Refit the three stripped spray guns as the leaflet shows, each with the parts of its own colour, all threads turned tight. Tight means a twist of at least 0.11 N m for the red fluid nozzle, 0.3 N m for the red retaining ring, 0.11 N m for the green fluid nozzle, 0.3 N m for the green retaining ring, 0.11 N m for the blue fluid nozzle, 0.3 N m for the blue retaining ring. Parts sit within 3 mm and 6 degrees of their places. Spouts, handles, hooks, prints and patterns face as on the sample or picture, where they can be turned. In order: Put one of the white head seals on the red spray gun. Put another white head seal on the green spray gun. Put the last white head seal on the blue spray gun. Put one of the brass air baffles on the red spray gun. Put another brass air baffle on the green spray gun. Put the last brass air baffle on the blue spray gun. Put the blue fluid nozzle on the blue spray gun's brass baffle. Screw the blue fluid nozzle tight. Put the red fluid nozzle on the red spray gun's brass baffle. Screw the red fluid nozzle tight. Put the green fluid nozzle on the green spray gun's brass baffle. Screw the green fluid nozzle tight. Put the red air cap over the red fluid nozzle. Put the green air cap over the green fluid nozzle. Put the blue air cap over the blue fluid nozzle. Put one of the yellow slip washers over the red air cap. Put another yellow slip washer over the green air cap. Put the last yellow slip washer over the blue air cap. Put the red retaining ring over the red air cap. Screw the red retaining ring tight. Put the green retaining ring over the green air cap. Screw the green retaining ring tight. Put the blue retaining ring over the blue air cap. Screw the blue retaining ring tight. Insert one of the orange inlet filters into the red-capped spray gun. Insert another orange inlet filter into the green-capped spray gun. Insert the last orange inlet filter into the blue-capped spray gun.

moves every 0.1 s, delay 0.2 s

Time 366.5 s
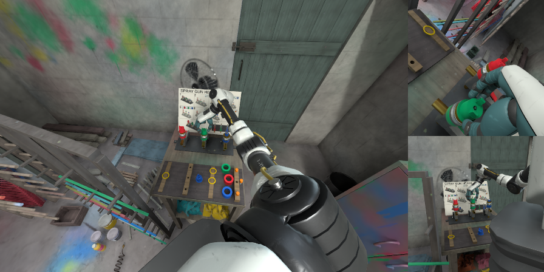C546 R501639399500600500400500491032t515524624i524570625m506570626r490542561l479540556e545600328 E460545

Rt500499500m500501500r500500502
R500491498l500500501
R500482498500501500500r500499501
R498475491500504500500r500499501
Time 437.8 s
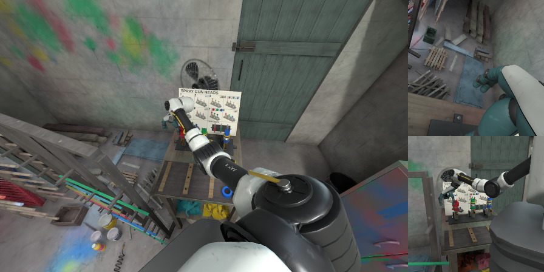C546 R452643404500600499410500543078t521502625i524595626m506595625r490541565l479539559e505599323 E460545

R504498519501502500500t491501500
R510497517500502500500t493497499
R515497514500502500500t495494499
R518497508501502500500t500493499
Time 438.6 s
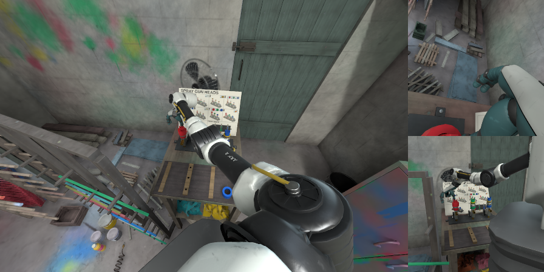C546 R459642414500600500412500548076t510504625i524595626m506595625r490541565l479539559e506590329 E460545

R510498481500503500500t507494499
R504499479t508495499
R498498478500502500500t507499500
R492498481500503500500t506502501
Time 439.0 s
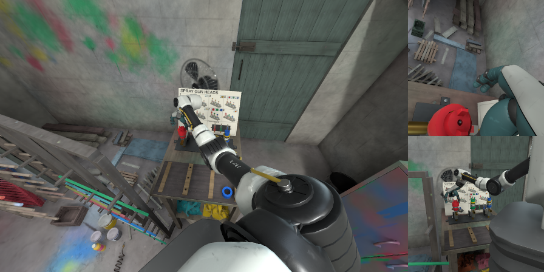C546 R463643409500600500414500550086t513494623i524595626m506595625r490541565l479539559e512602324 E460545

R490498484500503500500t505503501
R504497488500503500500t503505501
R521496491t501506501
R523497495t498505501
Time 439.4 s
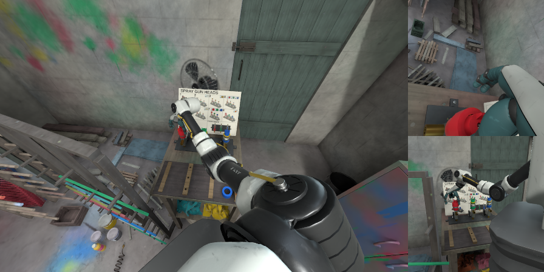C546 R462642403500600500415500553085t519495624i524595626m506595625r490541565l479539559e514607320 E460545

R512497497t497502500
Rt497501500
hold
hold
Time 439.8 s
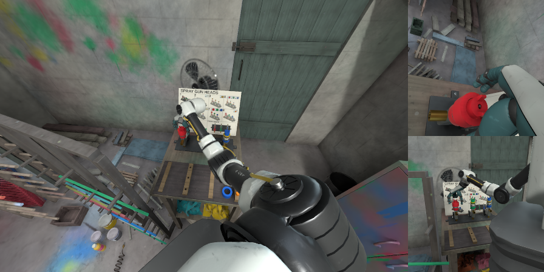C546 R468642402500600500416500554081t516499624i524595626m506595625r490541565l479539559e519610319 E460545

hold
Rt499506500i500495500m500494500
R501498499t499512500i500489500m500488500
R501498499500501500500t500512500i500490500m500488500
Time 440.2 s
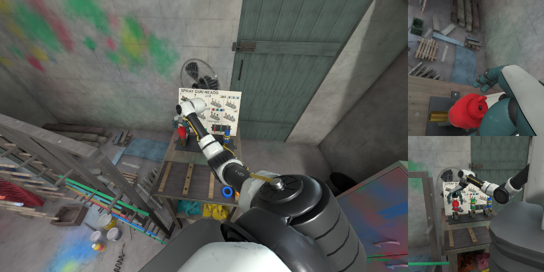C546 R468642402500600500416500554078t515501624i524593626m506594625r490541565l479539559e519610319 E460545

Rt500511500i500490500m500488500
Rt500510500i500489500m500488500
Rt500509500i500489500m500488500
Rt500509500i500496500m500501500
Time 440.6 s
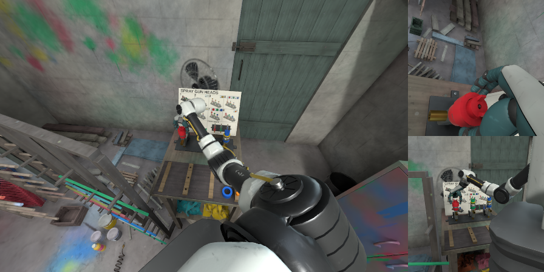C546 R468642402500600500416500555048t515515625i524579626m506578626r490541565l479539559e519610319 E460545

Rt501510499i499495499m500495498l500500499
Rt502523495i499489498m500488496r500500497l500500497
Rt503532490i498482496m500481494
Rr500500497l501501497
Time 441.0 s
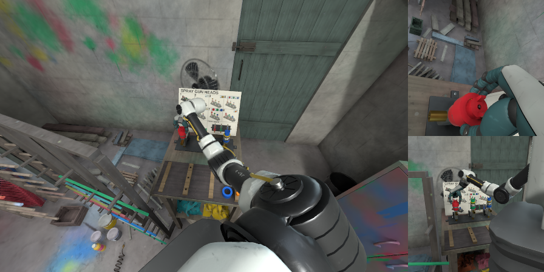C546 R468642402500600500416500555045t515518625i524577626m506578626r490541565l479539558e519610319 E460545

Rt502533489i498479495m500479493r500500497l501501498
Rt502533490m500480494l501501498
Rr500500497l500500498
hold
R500498498r500501497l500500498
hold
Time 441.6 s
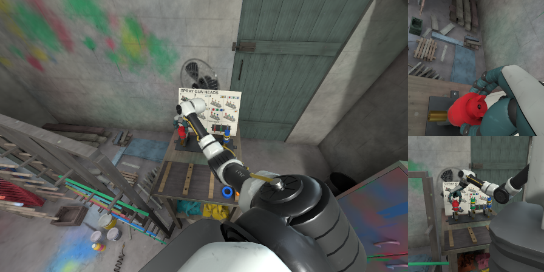C546 R468642402500600500416500555043t515518624i525576625m506576625r490541559l479540554e519610319 E460545

hold
R500498498500509500500r499501498l500501499
R500498498500518500500
R500498498500524500500
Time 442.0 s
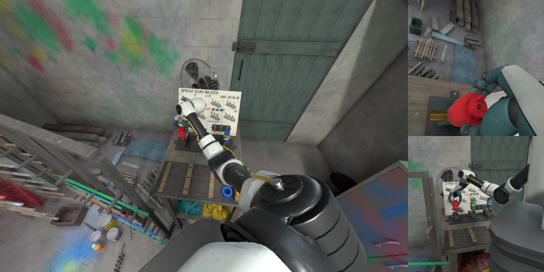C546 R468642402500600500418500557043t515518624i525576625m506576625r490542557l479541552e519610318 E460545

R500498498500525500500t505534490r500501499l500501499
R501498499501526500500
R501498499501526500500t509534490i496482496r500501500
R501498499500527500500
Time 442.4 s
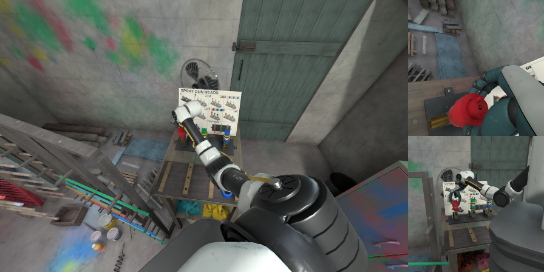C546 R468642402500600499441500581043t510518624i526575625m507577625r490543556l478542551e516614314 E460545

R501498499500526500500t511534490i496482496m498480494
R501498499500520499500
R501497499501514499500t513534490
R501497499500510499500
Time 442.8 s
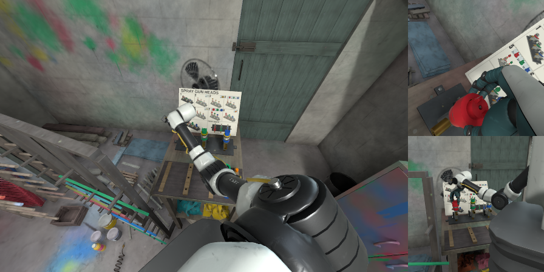C546 R468642402499600500469500595042t510518624i526575625m506576625r490543556l478542551e511615311 E460545

R500498499500500500500t514535489i495481495
hold
Rt516535489
hold
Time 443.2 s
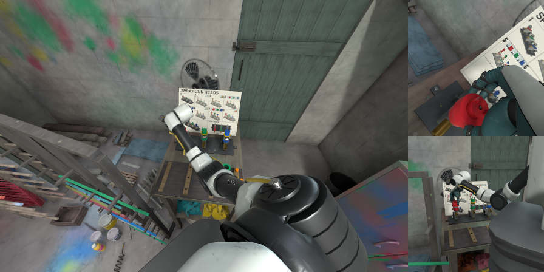C546 R468642402500600500471500596042t510518624i526575625m505576625r490543556l478542551e510615310 E460545

hold
Rt514532491i496483496m500483495
Rt506515498i498492499m500492498
Rt499500500i500501500m500501500
Rt499498500i500503500m500502500
Rt500496500i500504500m500504500
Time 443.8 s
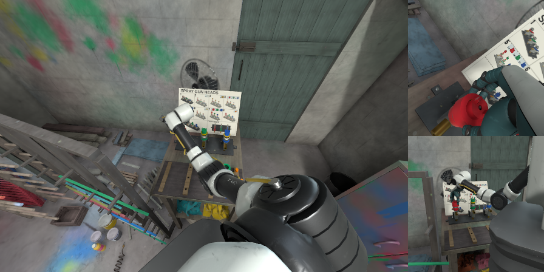C546 R468642403500600500471500596044t511517624i526576626m506577626r490543556l478542551e510615310 E460545

R500498498t502491500i499509500m500509500r500499502l500499501
Rt503493500m500507500r500500504l501498505
Rt503497500i498503500m501502500r500499504l500498504
Rt502501500r500497504l501498504
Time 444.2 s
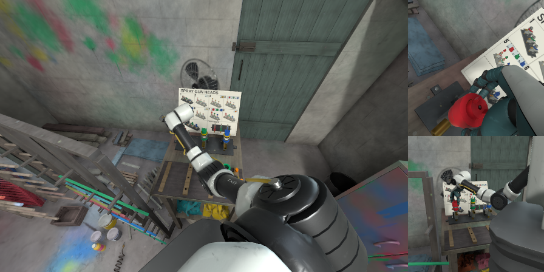C546 R468642402500600500472500596061t513509624i525584626m506585626r490543558l478541552e510615310 E460545

Rr500497504l501498503
Ri500499500r500499505l501499503
hold
Rr500500502l500500501
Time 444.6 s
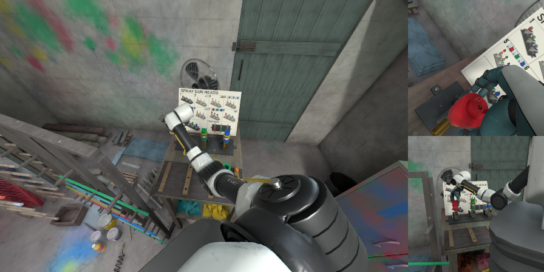C546 R468642402500600500472500596059t514510624i524584626m507584626r490540564l479538557e510615310 E460545

Rr500500501l500500501
R500495498t501502500m500499500l500501501
R500486498t501507500i500497500m500496499r500500499l500501500
R502474497t500502500i500499500m500499500r500500501l500501501
R508463492500501500500i500499500m500499500r500500501
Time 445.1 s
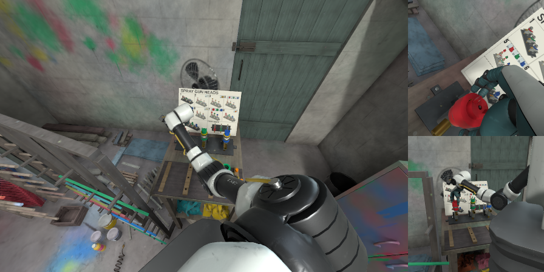C546 R468642402500600499472500596057t515511624i524583626m507583626r490540566l479539559e510615310 E460545

R518461484500503500500t500498500
R532473471500505500500
R543487462500506500500
R549500457500506500500
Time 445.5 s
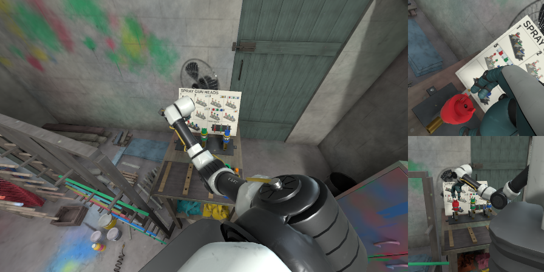C546 R472629399500600500474500597054t515512624i524582626m507581625r490540566l478540560e514616310 E460545

R550507458500507500500
R550515460499507499500
R549521463499508499500
R548526466499509500500
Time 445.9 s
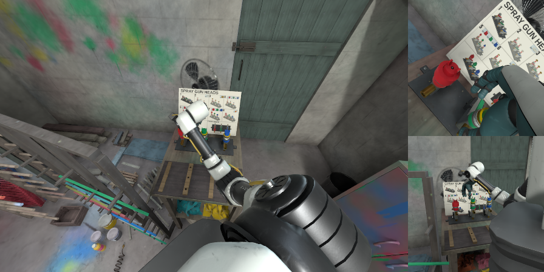C546 R491629384499600501483499599054t515512624i524582626m507581625r490540566l478540560e536625302 E460545

R547530468500509500500
R546533470500509500500
R545536472500509500500
R544538474499510500500
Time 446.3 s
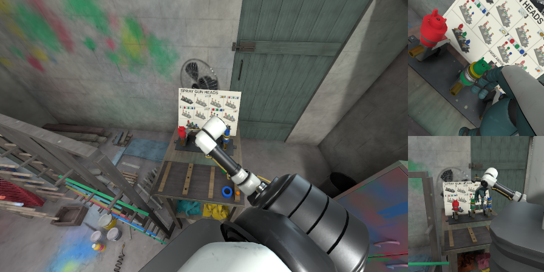C546 R509640371500600501494499600054t515512624i524582626m507581625r490540566l478540560e566622291 E460545

R541540476499510500500
R535541479500509500500
R527540484500507499500
R515535491
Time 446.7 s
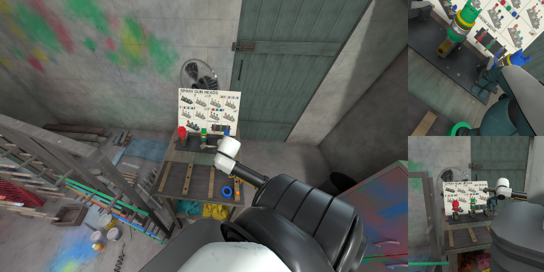C546 R526656362499600500508500600054t515512624i524582626m507581625r490540566l478540560e586612281 E460545

R504527497500502500500
R499515500
hold
hold
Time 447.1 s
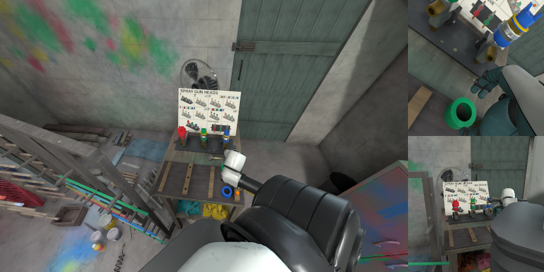C546 R532669358500600500513500599054t515512624i524582626m507581625r490540566l478540560e584616274 E460545

hold
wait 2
R497499500
R497499501
hold
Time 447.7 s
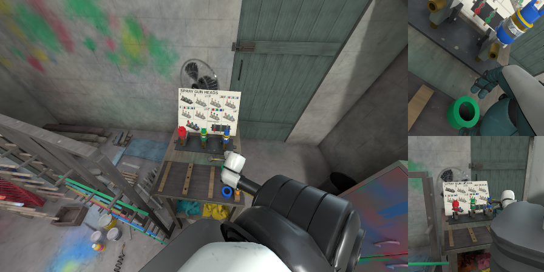C546 R532669358500600500513500599054t515512624i524582626m507581625r490540566l478540560e584616274 E460545

hold
hold
R499504500
R499509500
R499512500
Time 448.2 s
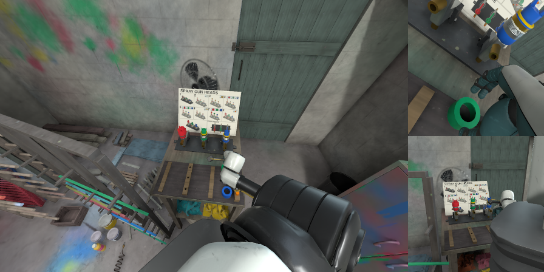C546 R532669359500600500513500599054t515512624i524582626m507581625r490540566l478540560e583616274 E460545

R499511500
R499507500
hold
hold
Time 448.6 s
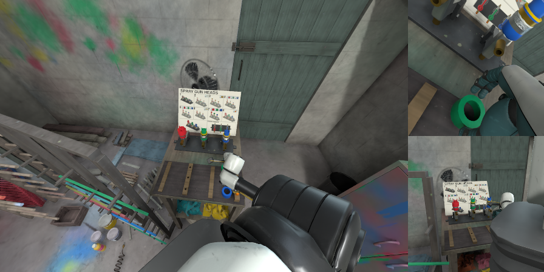C546 R532674359500600500513500599054t515512624i524582626m507581625r490540566l478540560e581619272 E460545

hold
Rt500505500i500490500m500495500
hold
Rt500505500i500495500m500495500
Rt500499500i500500499m500495500
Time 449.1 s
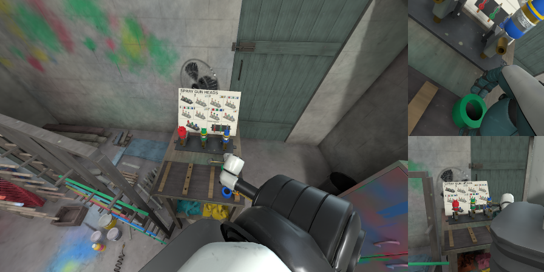C546 R532675359500600500513500599049t515514625i524577626m507579625r490540566l478540560e580619272 E460545

Rt500505499i499496499m500498499r500500499
Rt501512499i499492499m500496499r500500497l501500498
Rt501520497i499489499m500493498
Rt502520497m500492498r500500497l501500497
Rt502521497i499488498m499491498r500500497
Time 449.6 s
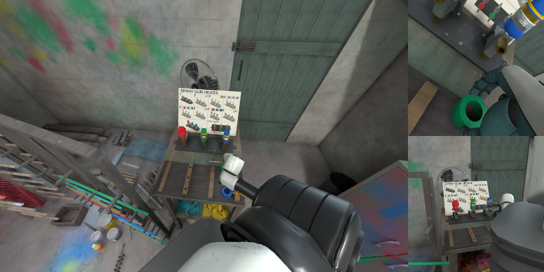C546 R532675359500600500513500599045t515515624i524575625m507576625r490540565l479540559e580619272 E460545

Rr500500497l500500498
Rt502520496r500500497l500500498
Rr500500497l500500498
hold
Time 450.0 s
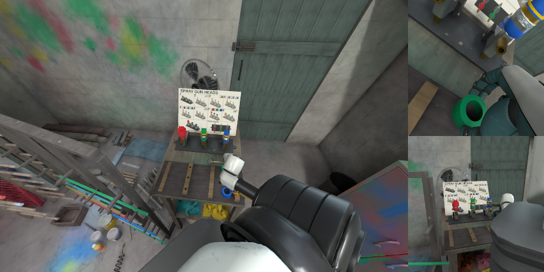C546 R532675359500600500513500599044t515515625i524574626m506575625r490540561l479540556e581619272 E460545

R499498500500499499500r500501497l500501498
R496494502500496499500
R493487505500493500500
R487477510500489500500r499501499l500501498
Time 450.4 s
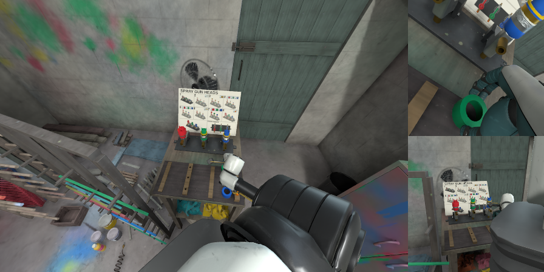C546 R532674359500600500512500599044t515516624i524574626m506575625r490540558l479540553e581619272 E460545

R482467515500487500500
R475458520500484500500
R471452523500481500500r500502499
R470450524500480500500
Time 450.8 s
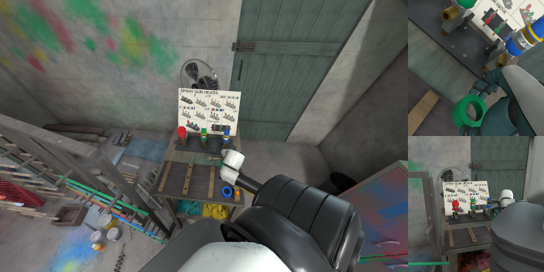C546 R527665363500600500498500600044t515516624i524574626m506575625r490541557l478542551e584614281 E460545

R471449525500480500500
R471450526500481500500
R472450527500483500500
R473451530500485500500
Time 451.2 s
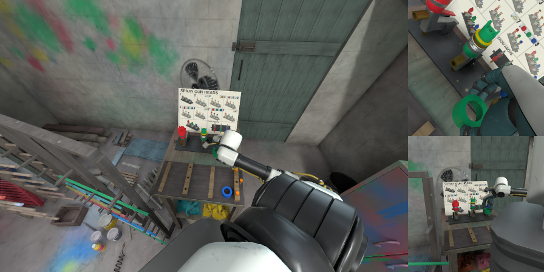C546 R516646373500600500471500596044t515516624i524574626m506575625r490543556l478542551e584606298 E460545

R475453533500487500500
R477454537500489500500
R480459539500492500500
R483477536500494500500
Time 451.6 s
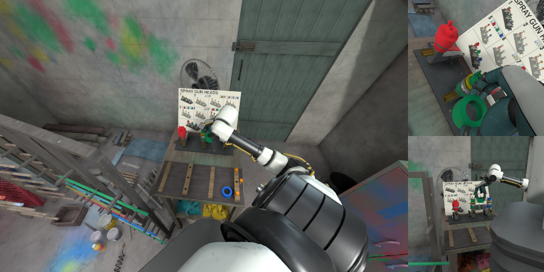C546 R506628385500600500453500588044t515516624i524574626m506575625r490543556l478542551e570606312 E460545

R486498530501496500500
R491515518501497500500
R497520506
R500514499
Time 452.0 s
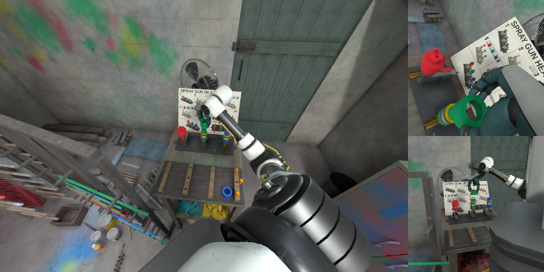C546 R501622398500600500446500584044t515516624i524574626m506575625r490543556l478542551e554609318 E460545

hold
hold
hold
hold
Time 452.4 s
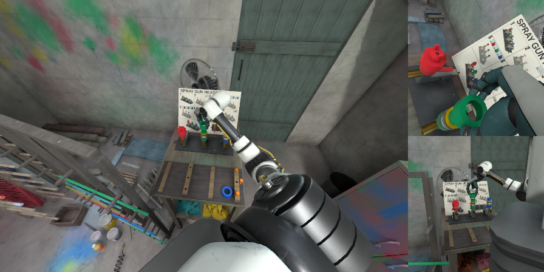C546 R500627399500600500445500584044t515516624i524574626m506575625r490543556l478542551e553610317 E460545

R500499499
hold
R499498499499500501500
R499499499499500502500
R499501499
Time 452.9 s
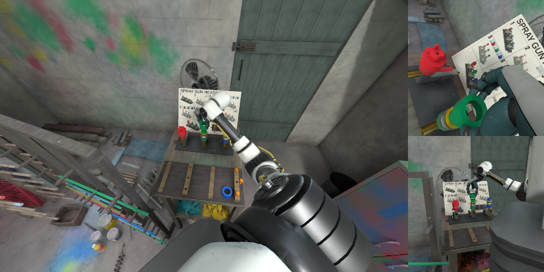C546 R500627399500600500445500584044t515516624i524574626m506575625r490543556l478542551e554610316 E460545

R499504499
R499505498
R499505498
R500504499
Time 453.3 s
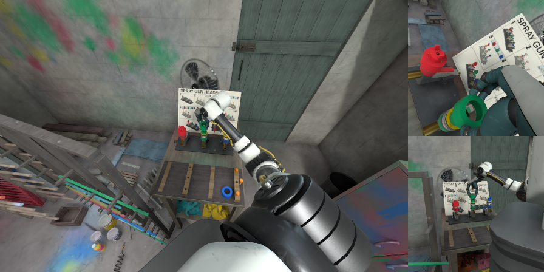C546 R500629399498600499445500584044t515516624i524574626m506575625r490543556l478542551e554610316 E460545

R500504499
R500504499
R499504499
R499504499
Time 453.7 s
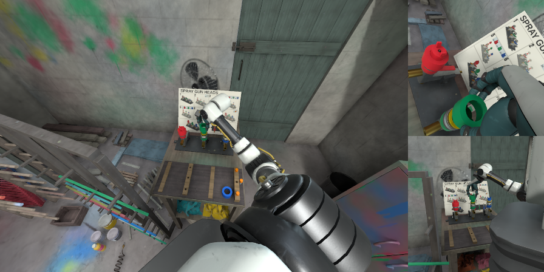C546 R500631399498600499445500584044t515516624i524574626m506575625r490543556l478542551e554611315 E460545

R500505498
R500505498
R500505499
R499504499
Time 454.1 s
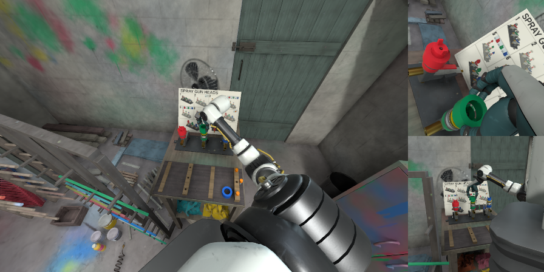C546 R500634399498600499445500584044t515516624i524574626m506575625r490543556l478542551e554612314 E460545

R499504499
R499505498
R499498499
hold
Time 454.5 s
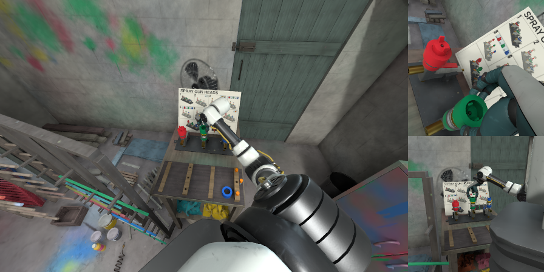C546 R500635399498600500445499584044t514515624i524574626m506575625r490543556l478542551e553613314 E460545

hold
hold
R500498498
hold
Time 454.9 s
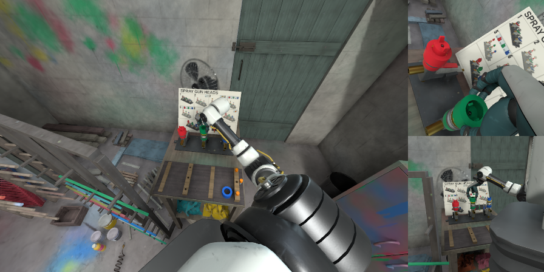C546 R500635399498600499445500584044t515516624i524574626m506575625r490543556l478542551e553612314 E460545

hold
hold
hold
R500498498499500503500
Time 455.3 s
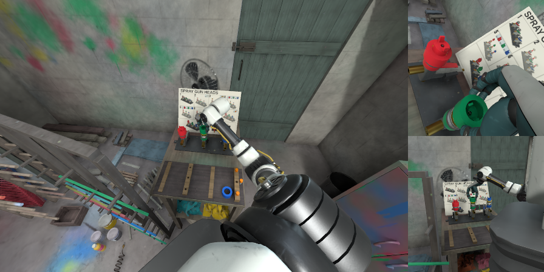C546 R500635399498600499445500584044t515516624i524574626m506575625r490543556l478542551e553612314 E460545

R501497498499500506500t503520497i498488498m501491498
R501497498499500505500
R500498498
R499501499
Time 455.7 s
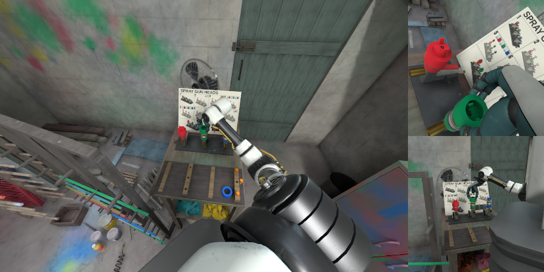C546 R500635399493600498445498584044t515515624i524574626m507575625r490543556l478542551e557611314 E460545

R499503499
R499505499
R500505498
R500504499
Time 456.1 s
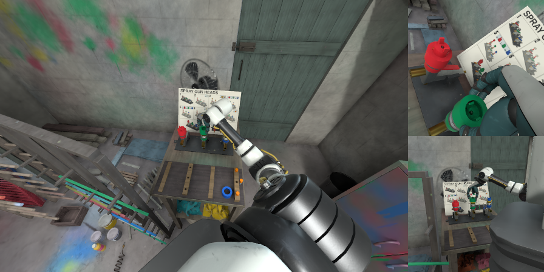C546 R500636399493600498445498584044t516515624i524574626m507575625r490543556l478542551e557611314 E460545

R500504499
R499504499
R499505499
R499504499
